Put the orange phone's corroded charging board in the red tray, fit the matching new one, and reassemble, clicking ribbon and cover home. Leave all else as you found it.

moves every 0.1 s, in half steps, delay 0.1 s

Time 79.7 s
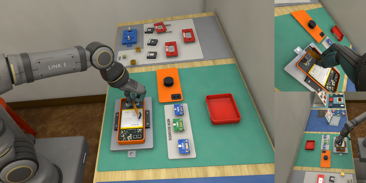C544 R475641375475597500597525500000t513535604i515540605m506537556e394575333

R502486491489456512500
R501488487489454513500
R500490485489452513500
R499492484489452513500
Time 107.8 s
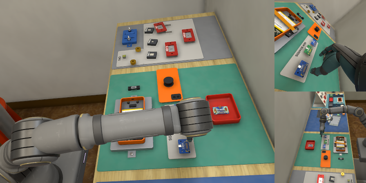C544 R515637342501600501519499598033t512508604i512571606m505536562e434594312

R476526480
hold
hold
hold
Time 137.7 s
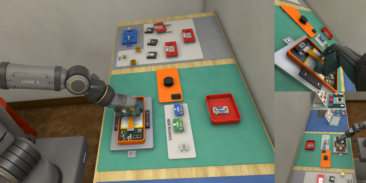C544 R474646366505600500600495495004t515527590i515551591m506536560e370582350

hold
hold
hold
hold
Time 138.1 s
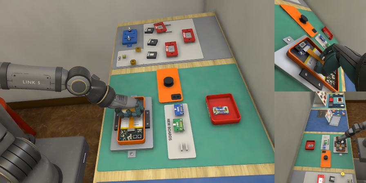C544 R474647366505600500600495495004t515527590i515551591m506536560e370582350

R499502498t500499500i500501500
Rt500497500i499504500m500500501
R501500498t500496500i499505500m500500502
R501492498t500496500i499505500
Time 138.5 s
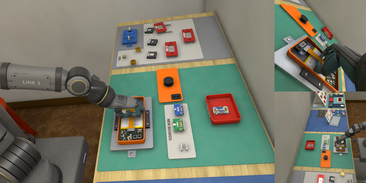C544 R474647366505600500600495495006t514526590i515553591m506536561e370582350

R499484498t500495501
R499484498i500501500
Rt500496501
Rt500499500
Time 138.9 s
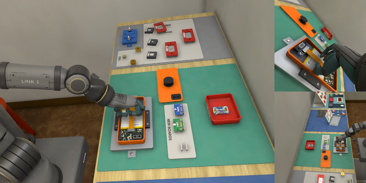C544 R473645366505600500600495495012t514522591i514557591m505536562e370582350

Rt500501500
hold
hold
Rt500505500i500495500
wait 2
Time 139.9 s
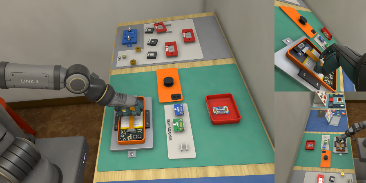C544 R474645366505600500600495495003t515527591i515550592m506536562e370582350

Rt500503500i501495500
Rt500504500i500495500
Rt500504500
R499500498501498502500t500504500
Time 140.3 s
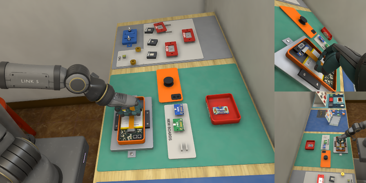C544 R474645366505600500600495495000t515530591i516544592m506536562e370582350

R499504498501496504500t500504500
R498506499t500505499
R499510498501496504500t501502498i501497498m500500499
R500510500t501502498m500500498
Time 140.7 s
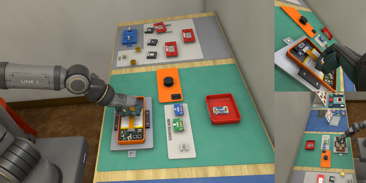C544 R473645366504600500600496496000t514534591i516543592m506536562e370581349

R500512500t501503497i501495497
R500512500t501507496i501493496m500500497
Rt501509495i501491495
Rm500500497
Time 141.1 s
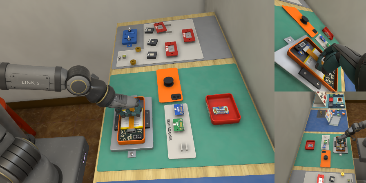C544 R473646366504600500600496497000t515534590i516542591m506536560e371581349

Rm500500497
hold
Rm500500497
hold
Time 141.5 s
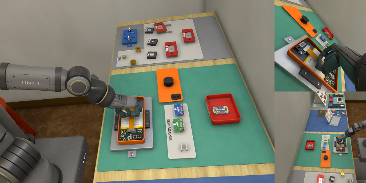C544 R473646366504600501600496497000t515534590i517542590m506536556e371581349

R499498498m500500498
R499484498m500501498
R499466498
R502448499i501492495m500501499
R502450499
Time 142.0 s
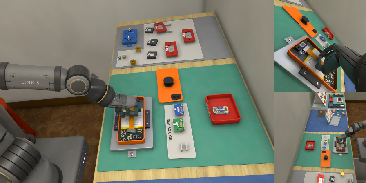C544 R473645366503600500600497498000t515534590i517541591m506537553e370581348

R502464499
hold
hold
hold
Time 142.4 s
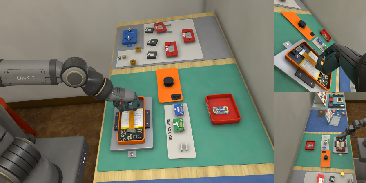C544 R473639366503600500600497497000t514534590i516541591m506537553e369581348

Rt501507496i501494496m500501499
Rt501502499i501499499m500501498
Rt501501500i500501501m500500499
Rt500495506i498509509m500497509
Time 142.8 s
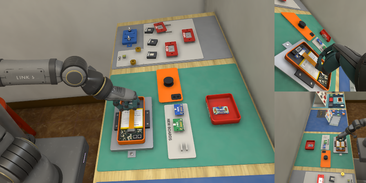C544 R473638366503600500600497498000t514534590i517541591m506538552e369581348

Rt499477514i498529515m499504534
Rt497463513i501542511m498531550
Rt498465507i501536503m499552542
Rt500476500i502519498m501542521
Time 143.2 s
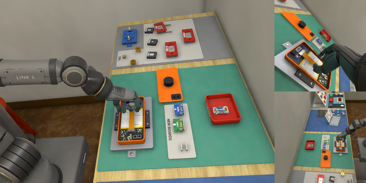C544 R473638366503600500600497497029t514514604i515570607m504540585e369581348

Rt500488498i501507498m499527504
Rm499512499
hold
hold
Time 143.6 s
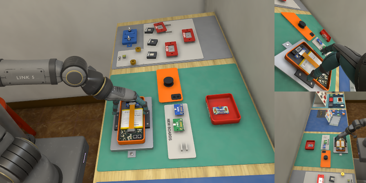C544 R473638366503600500600497497081t513489603i517589604m504587606e369581348

R515496515t500508502i500495501m500494500
R530492531t500513501i500489501m500488500
R552486558t500513501i500488501m500488500
R570482576501500502500t500510500i500488500m500488500
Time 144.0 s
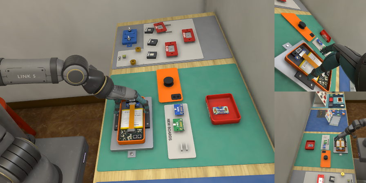C544 R474638367503600500600497498076t512495604i517584605m504583605e371581348

R573482581i500490500m500490500
R570484578501500502500i500496500m500495500
R564482571t500502498i500496500m500496500
R562482570t500498500m500498500e578500517
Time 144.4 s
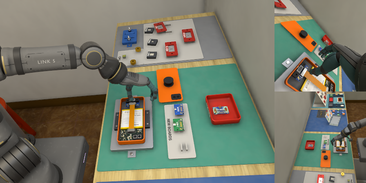C544 R484636378502600499600498497052t513506605i517571605m504571605e384578349

R566484577t500505500i500493499m500496499e564520563
R572494585t500504500i500499500m500499500
R578506592501498502500t500507500i500498500m500499500
R583518593501498504500t500501500i500502501m500501501
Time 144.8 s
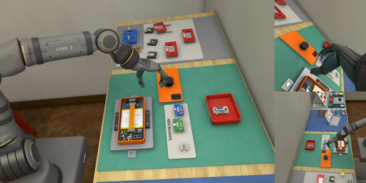C544 R493633389502600499600497497046t513509605i517566605m504568605e395579355

R572526577m500501500
R554536557t500499500
R533532534
R517522516502500501500
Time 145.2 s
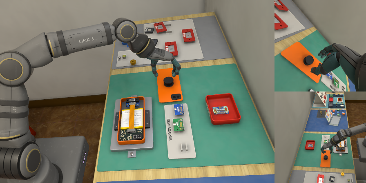C544 R504636402501600499600499498046t513510605i517568606m504569605e406588369

hold
hold
hold
hold
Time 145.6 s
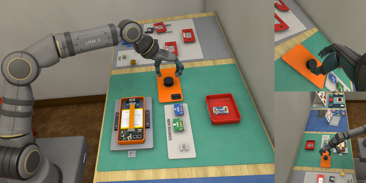C544 R506639404500600500600500498046t513510605i517568606m504569605e408590371

R499510498500498500500
R498522499500496500500
R498536499
R498542499
R499542498
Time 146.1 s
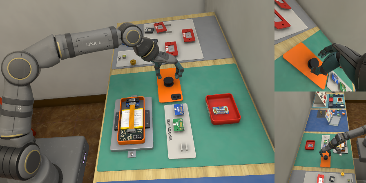C544 R506642404500600500600500499046t513510605i517568606m504569605e408590371

R499536498
R499524498
R499514498
hold
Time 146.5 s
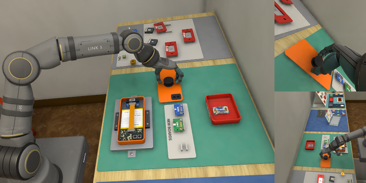C544 R506647404500600500600500499046t513510605i517568606m504569605e407591372

hold
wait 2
Rt500505500i500495499m500495500
hold
Rt500505500i501495500m500495500
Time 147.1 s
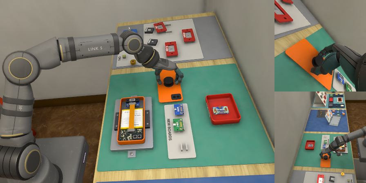C544 R506648404500600500600500500044t513511605i517567606m504568605e407591372

Rt500504500i501495500m500495500
Rt500504500i500495500m500495500
Rt500504500i500495500m500495500
Rt500505500i500495500m500495500
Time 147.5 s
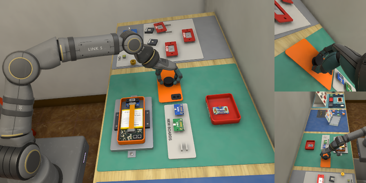C544 R506648404500600500600500499032t513516605i518560605m504561605e407591372

Rt500505500i500495500m500495500
Rt500502500i500495500m499500500
Rt500503499i500499499m500499499
Rt500508498i500496499m500498499
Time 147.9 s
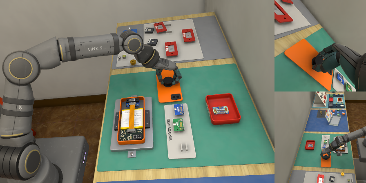C544 R506647404500600500600500500025t513519605i518556606m503557605e407591372

Rt501510497i499495498m500497499
R501490498t501509498
R502474499
R499448498i500495499
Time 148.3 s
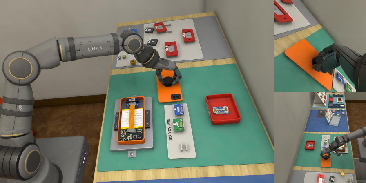C544 R506647404500600500600500500023t513521604i518556605m503558605e407591372

R496424495
R483416478
R460424449e463454444
R437444420
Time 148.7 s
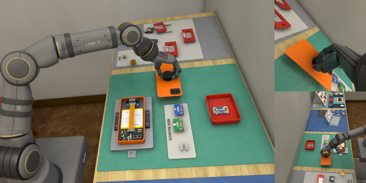C544 R505639404500600500600500500023t513521604i518556605m503558605e407590370

R419464399500502500500
R418484397t500509499i500494499m501496499
R431500414t500510498i500493498m501495499e459452372
R447510432t500511498i499492498e473468398
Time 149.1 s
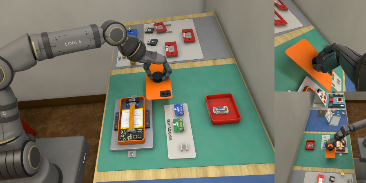C544 R495631392501600500600499499023t513521604i518556605m503558605e397580356

R459514445499500504500t501511497m500498499e469484442
R463510450t501509498i499493498e454496484
R458506448t501507499i500494499m500499500
R445498431498502501500i500494498
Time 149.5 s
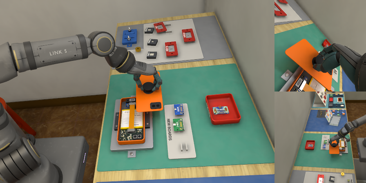C544 R488632382500600500600500499021t513522604i518556605m503556605e392576345

R434496417500502500500t501508498i500493498
R431498412t501509498i499492498m500498499
R437504420t501510497i499491498
R456516442
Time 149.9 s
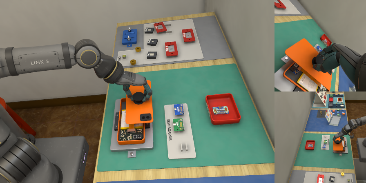C544 R479632372500600499600500498022t513522604i518556605m504556605e378578347

R473524464
R488522481t501509498
Rt500506499i500494498m500499500
hold
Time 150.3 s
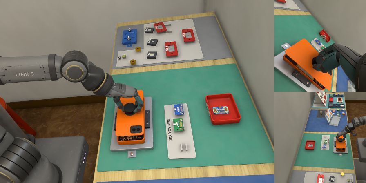C544 R473635365500600500600500498021t513522604i518556605m503556605e371580347

hold
Rt501507499
hold
R502502499499502498500
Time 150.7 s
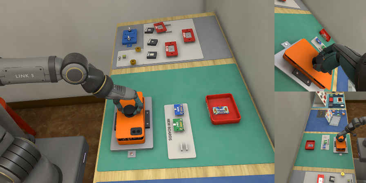C544 R473636364500600500600500498022t513522604i518556605m503556605e370581347

R502508501496504495500
R503514503494506493500
R502518501494506493500
R502518501
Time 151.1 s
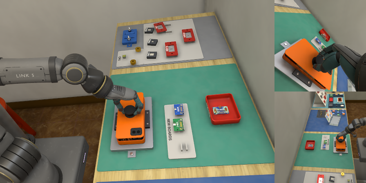C544 R473637365502600498600498496021t513522604i518556605m503556605e370581348

R500516500
R499514498
R501512498
R502510499
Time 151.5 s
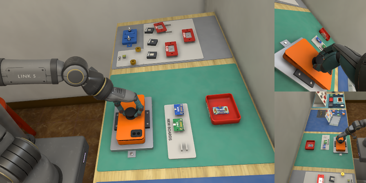C544 R473640365504600497600496495021t513522604i518556605m503556605e370581349

R502510499
R502510499
R502510499
R502512499i499493498m500498499
Rt502509498
